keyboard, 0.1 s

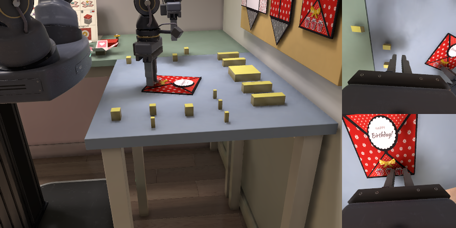R -70 291 857, 0 100 0, -26 0 -97, 23. L 3 211 1099, 0 100 0, 6 0 -100, 14. Camera 313, -2 43 90, 100 4 0

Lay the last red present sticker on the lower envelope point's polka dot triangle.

R> z15
